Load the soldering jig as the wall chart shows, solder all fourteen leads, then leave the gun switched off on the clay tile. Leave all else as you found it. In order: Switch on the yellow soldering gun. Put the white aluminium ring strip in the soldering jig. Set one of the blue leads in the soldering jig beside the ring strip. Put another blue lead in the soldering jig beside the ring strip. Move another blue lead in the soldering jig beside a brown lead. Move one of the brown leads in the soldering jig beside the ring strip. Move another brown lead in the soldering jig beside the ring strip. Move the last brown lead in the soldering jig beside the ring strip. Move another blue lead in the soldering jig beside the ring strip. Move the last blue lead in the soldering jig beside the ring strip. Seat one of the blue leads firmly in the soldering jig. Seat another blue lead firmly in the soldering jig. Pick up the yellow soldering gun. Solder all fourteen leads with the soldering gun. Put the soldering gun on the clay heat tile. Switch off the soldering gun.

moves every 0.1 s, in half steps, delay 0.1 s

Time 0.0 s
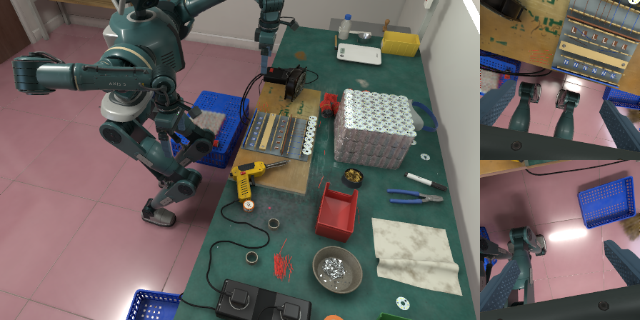C548 R452672427500600500480500402110e378610420 L525657515500600500481500402110e499614585

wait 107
B500497500
B501492500
B502486500
B503482500
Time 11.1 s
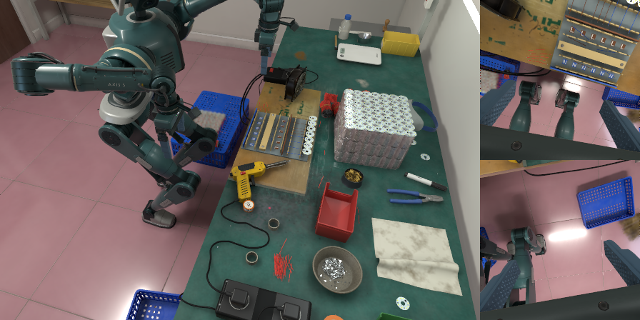C548 R452672426500600499480499402110e378610419 L524657514500600500481500402110e499614583

B504477500
B504473500
B505470501
B505467501
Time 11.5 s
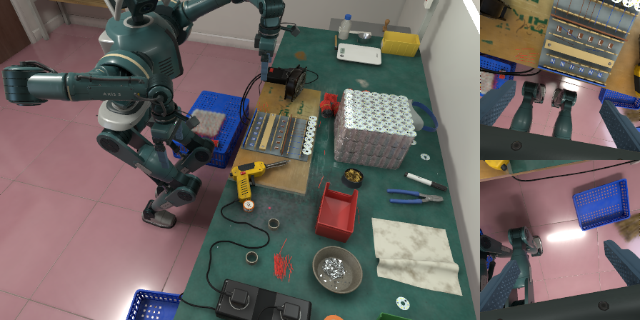C548 R452672416500600499480500402110e377610409 L524657505500600500481500402110e499614574

B505465500
B505463500
B506463500
B506462501
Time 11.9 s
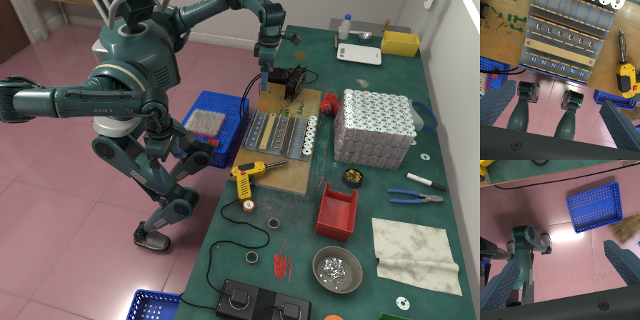C548 R451672399500600500480500402110e377610394 L523657488500600500482500402110e498614559

B506462501
B505463501
B505466500
B505468500
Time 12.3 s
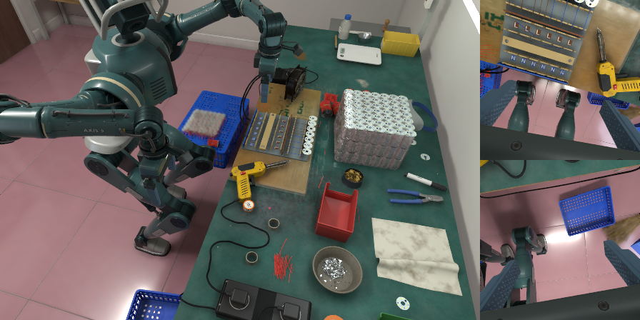C548 R451673385500600500480500402110e376610378 L523657474500600500482500402110e497614543

B505471500
B504474500
B503479500
B502483500
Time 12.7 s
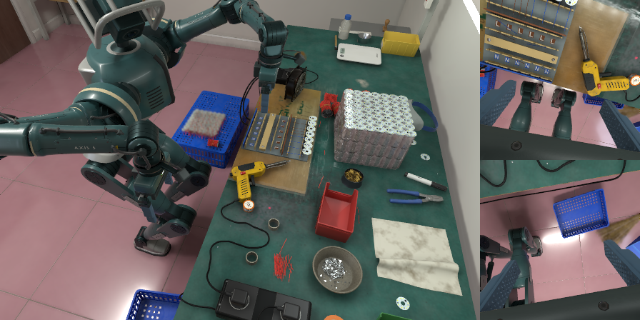C548 R450672371500600500480500402110e376610365 L522657460500600500482500402110e497614531

B502488500
B501493500
hold
hold
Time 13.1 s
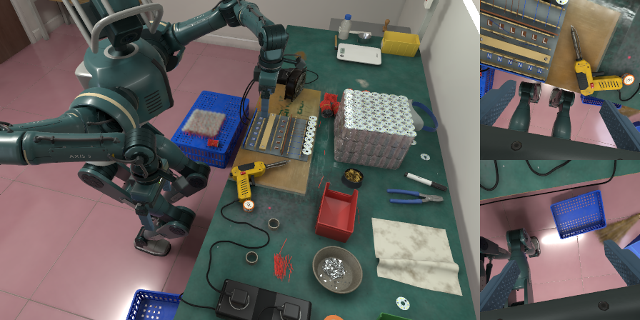C548 R450673367500600500480500402110e376610360 L522657456500600500482500402110e496614525

hold
R500498500 L500498500
R500488500e500488500 L500488500e500486500
R500470500e500470500 L500470500e500470500
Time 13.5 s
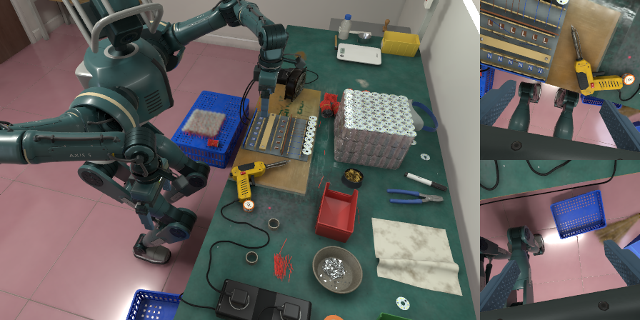C548 R450672367500600500480500402110e376610360 L522657456500600500482500402110e496614525

R500456500e500458500 L500454500e501458498
R500446500e499454502 L500446500e499454497
R500448500e499456502 L500450500e499454497
R500456500e500458500 L500456500e498456499
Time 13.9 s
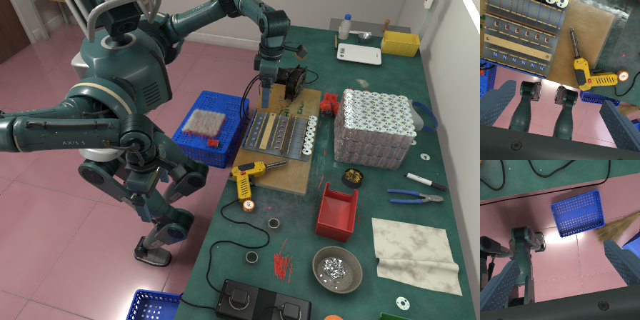C548 R450662367500600500480500402110e376603360 L522646456500600500482500402110e496606525

R500462500e500460500 L500462500e500460500
R500462500e500460500 L500462500e500460500
R500464500e501460498 L500464500e502462501
R500474500e501464496 L500474500e504466501
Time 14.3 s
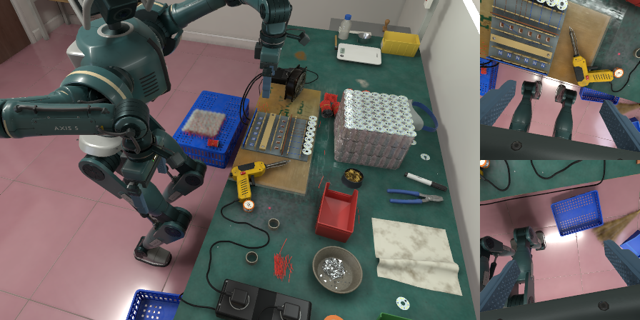C548 R450654367500600500480500402110e375594360 L522638456500600500482500402110e496597525

Re501480498
hold
hold
hold
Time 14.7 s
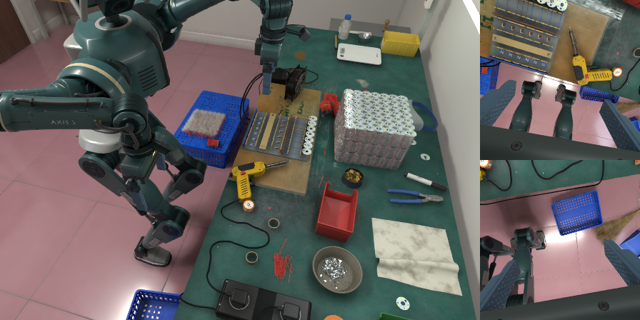C548 R450652367500600500480500402110e376589360 L522636456500600500482500402110e496593525

hold
hold
hold
hold
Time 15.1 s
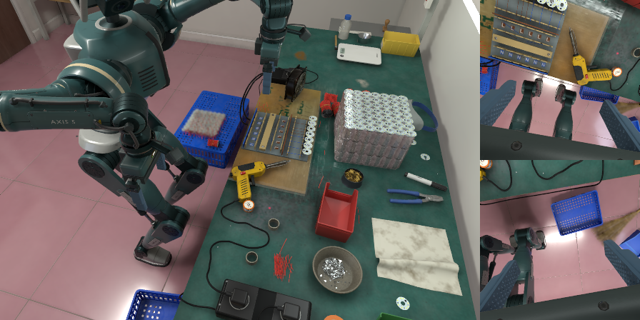C548 R450651367500600500480500402110e376589360 L522636456500600500482500402110e496593525

hold
hold
hold
hold
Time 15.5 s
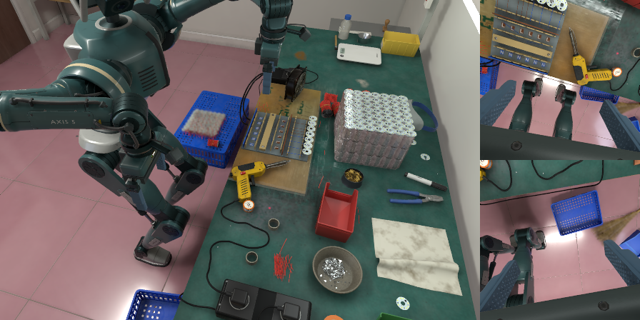C548 R450651367500600500480500402110e376589360 L522636456500600500482500402110e496593525

hold
hold
hold
hold
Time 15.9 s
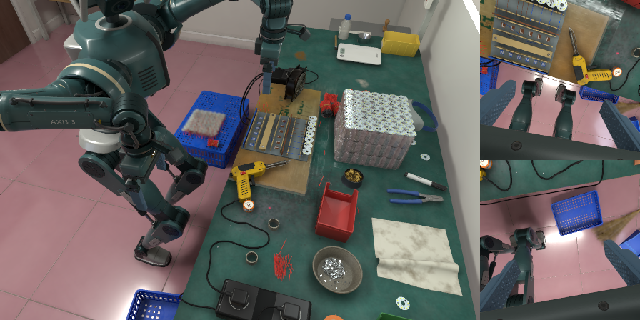C548 R450651367500600500480500402110e376589360 L522636456500600500482500402110e496593525

hold
hold
hold
hold
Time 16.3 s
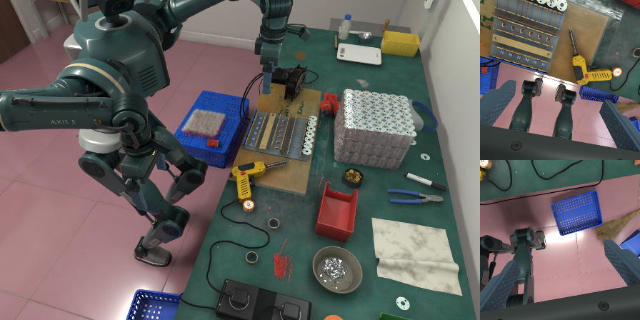C548 R450651367500600500480500402110e376589360 L522636456500600500482500402110e496593525

hold
hold
hold
R502504501501500498500
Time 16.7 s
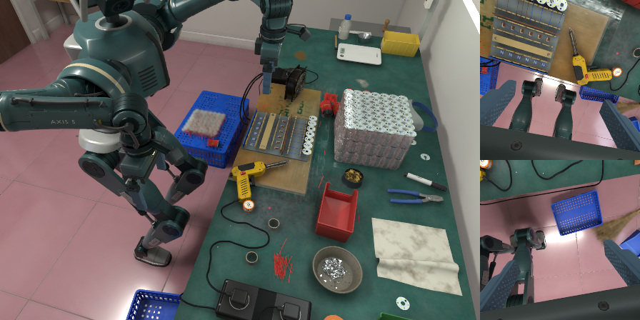C548 R450651367500600500480500402110e376589360 L522636456500600500482500402110e496593525

R506508502503502497500e499516491
R509514504506502496500e499530482
R512520507509502493500e498542478
R517526511510502491500e500554472
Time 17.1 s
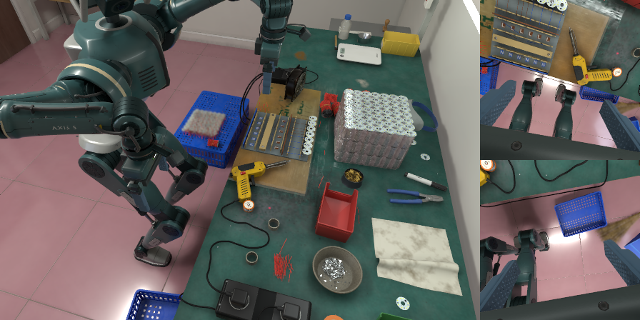C548 R452654368503600503479503402110e376592358 L522636456500600500482500402110e496593525

R525530519513502490500e506564468
R533532526513502488500e516572465
R542534536513500488500e528578464
R550534546514496486500e542582465
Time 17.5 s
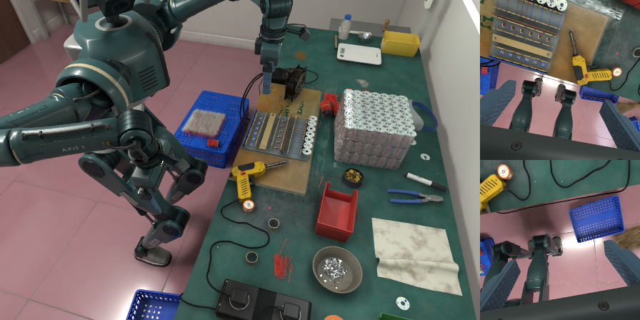C548 R456659371509599511478513403110e377605352 L522636456500600500482500402110e496593525

R557530557514492486500e556580469
R561524568512490487500e572574471
R565518580510486487500
R566510587506484485500e595554484 Le499500502
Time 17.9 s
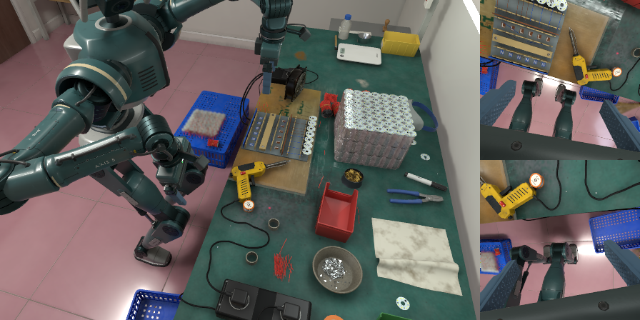C548 R469666385518596522486525404110e389622345 L522636456500600500482500402110e496593525

R562502592502482486500e604544492
R559492595498480484500e611524502
R550490596495478485500e610506510
R544486593491478484500e609492518
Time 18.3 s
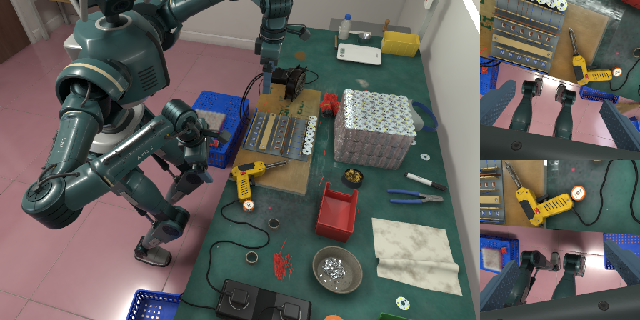C548 R483667404525594525502526403110e410632343 L522636456500600500482500402110e496593525

R538486588489480485500e603482522
R529486578487482484500e593472527
R524486570484482485500e582466531
R517486561484484485500e571462533
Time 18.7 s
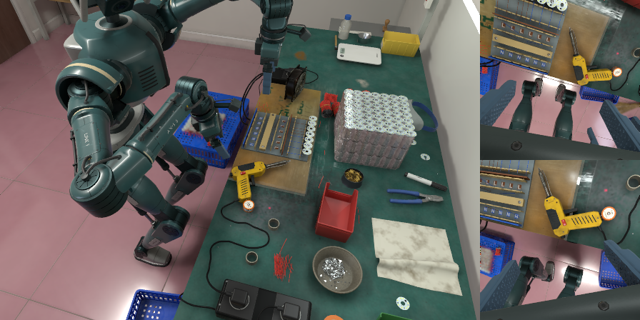C548 R490664422531593521519516403110e432628348 L522636456500600500482500402110e496593525

R512488550486486486500e555458531
R510490541487490488500e545464527
R507494531490492492500e535472525
R504496523494494493500e523480518
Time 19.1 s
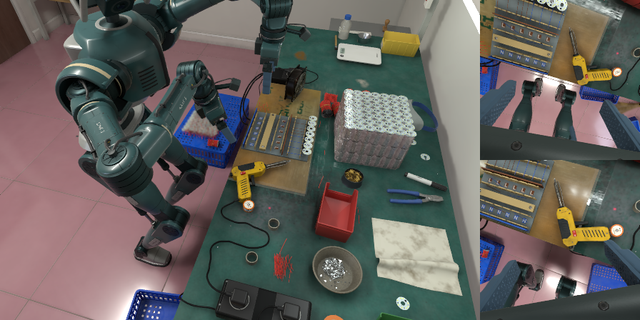C548 R493661433538591514528503404110e445620354 L522636456500600500482500402110e496593525

R502496512496496494500e510486508
R500498504
hold
hold
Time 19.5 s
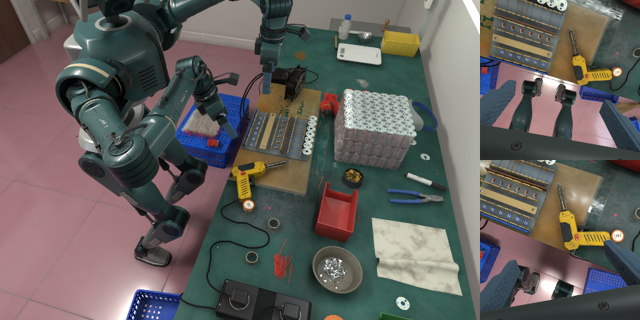C548 R493661435541590513531500405110e449617357 L522636456500600500482500402110e496593525

hold
hold
R504512500500500500460 L503508508500508500500
R512526498500500500460 L508518518500518500500
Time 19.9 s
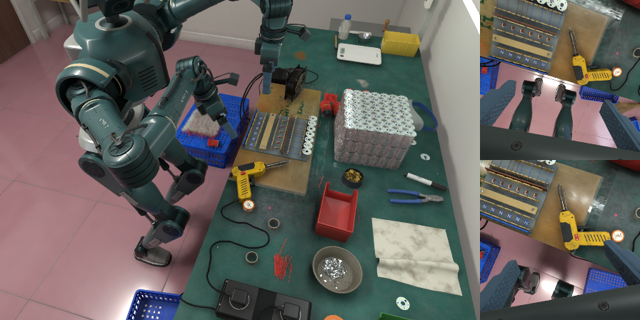C548 R493661435541590513531500405110e449617357 L522636456500600500482500402110e496593525

R521546496500500500460 L515530532500532500500
R528562494500500500460 L519542544500544500500
R534578490502500501460 L525552555500556500500
R538588492502500501460 L528558563500562500500e513536559
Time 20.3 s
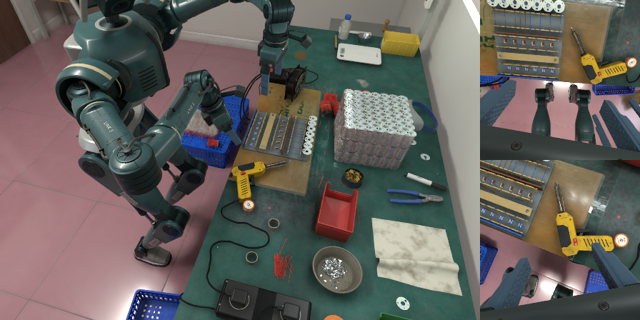C548 R497670434540591513531500405080e450622357 L525642462500600500461500408110e499597531

R539592490500500500460 L530562566500566500500e508534559
R535592493500500500460 L529564568502566501500
R526584493500500500460 L530562566500566500500
R519570495500500500460e506528507 L530562566500566500500
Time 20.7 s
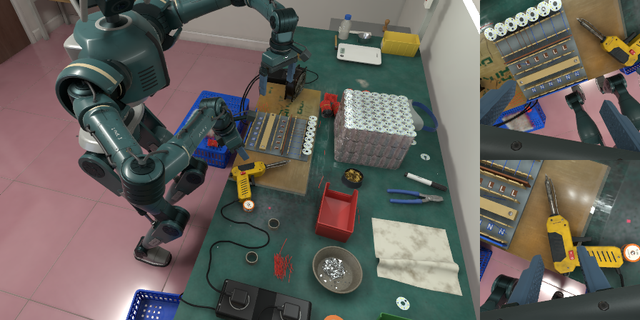C548 R505689432540591513531500405044e451632358 L531654476500600500424500435110e501605544

R512548498500500500465 L531562567500568500500
R507528499 L531562567501568498500
L530566564501566498500
R500502500 L527570562500562500500e493534538
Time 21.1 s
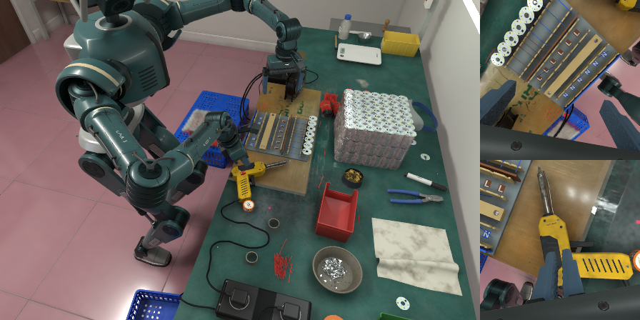C548 R508701431539591513531500405004e452637359 L538669491501600500401500485110e501614555

L524566553500552500500e492526531
L520558542500542500500
L511540526500528500500
L507524516501516498500
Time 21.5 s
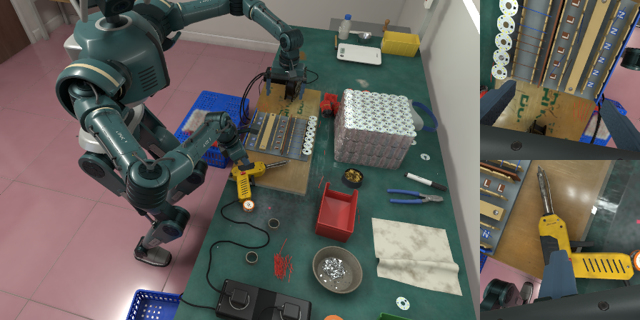C548 R508701431540591513531500405000e452637359 L543683502500600500402500520110e499621562

L503510508501508498500
hold
hold
hold
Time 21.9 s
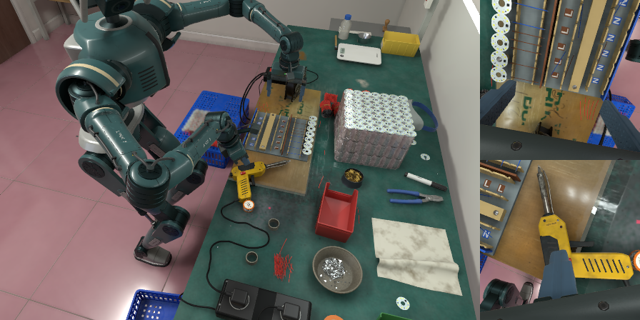C548 R508701431540591513531500405000e452637359 L543685503500600500403500526110e499622563

hold
hold
L501500498
hold
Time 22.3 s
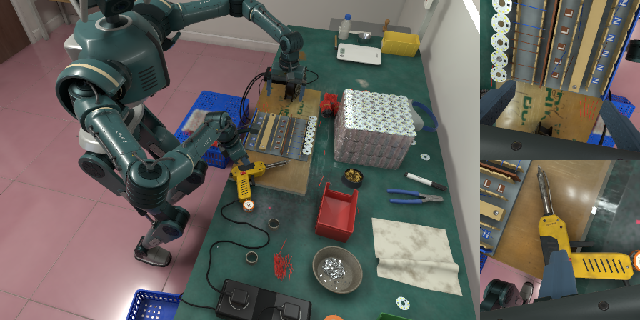C548 R508701431540591513531500405000e452637359 L543685503501600500403500526110e499622563

L501500498
hold
hold
hold
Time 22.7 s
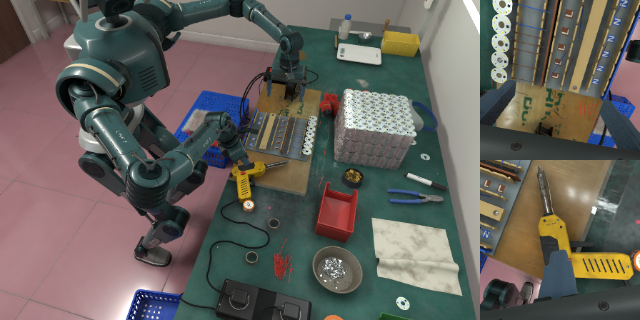C548 R508701431540591513531500405000e452637359 L544685503501600500403500526110e499622563

hold
hold
hold
hold
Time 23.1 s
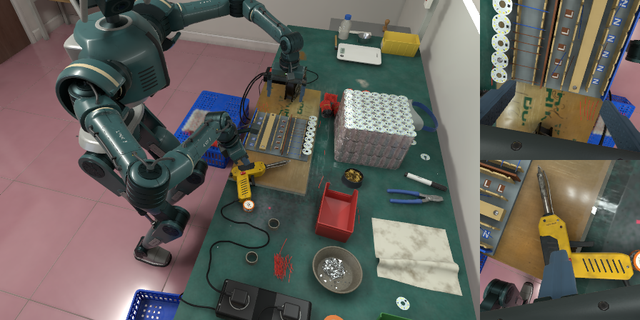C548 R508701431540591513531500405000e452637359 L544685503500600500403500526110e499622563

hold
hold
hold
hold
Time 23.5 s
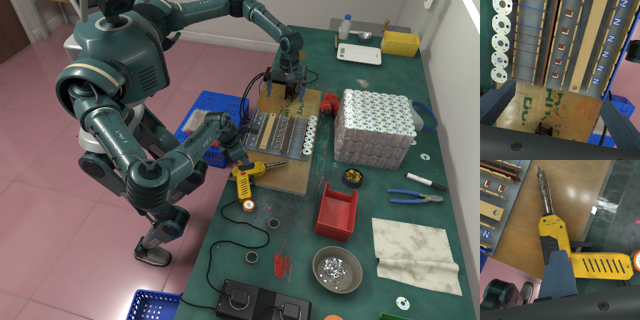C548 R508701431540591513531500405000e452637359 L544685503500600500403500526110e499622563

hold
hold
hold
hold
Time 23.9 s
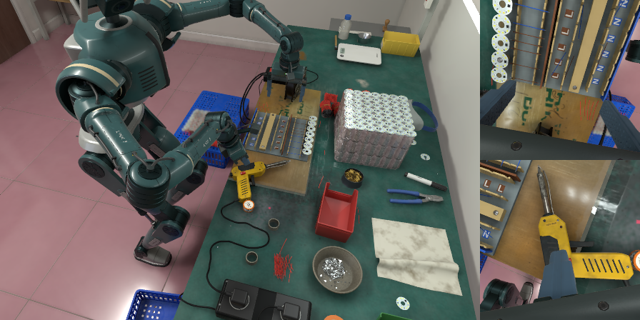C548 R508701431540591513531500405000e452637359 L544685503500600500403500526110e499622563

hold
hold
hold
hold
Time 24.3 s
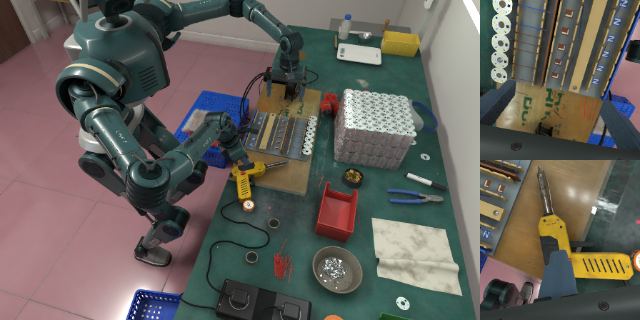C548 R508701431540591513531500405000e452637359 L544685503501600500403500526110e499622563

hold
hold
hold
hold
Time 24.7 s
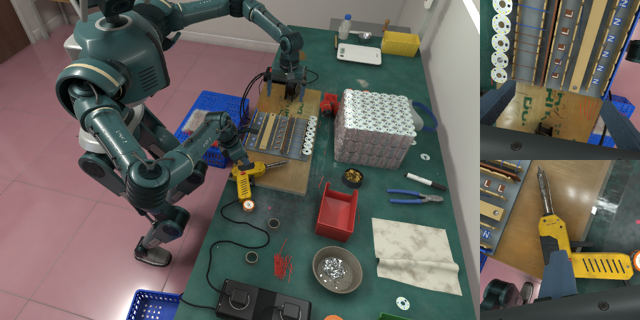C548 R508701431540591513531500405000e452637359 L544685503501600500403500526110e499622563

hold
hold
hold
hold
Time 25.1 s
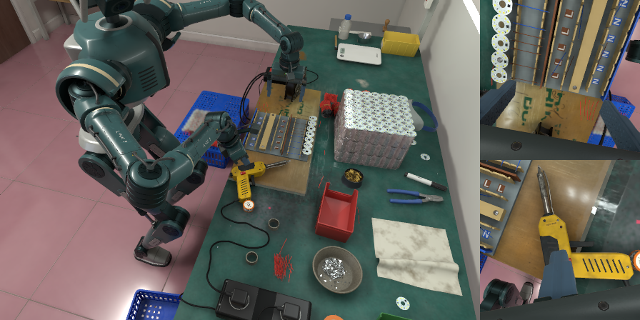C548 R508701431540591513531500405000e452637359 L544685503501600500403500526110e499622563

hold
hold
hold
hold
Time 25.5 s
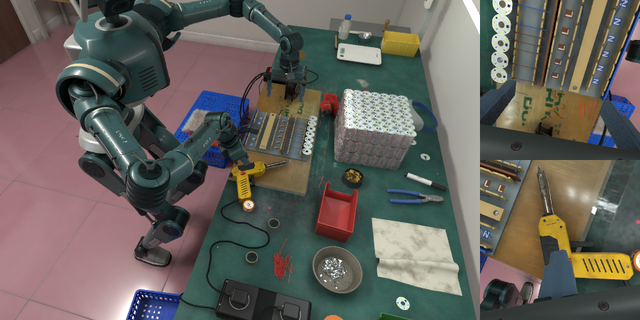C548 R508701431540591513531500405000e452637359 L544685503500600500403500526110e499622563

hold
hold
hold
hold
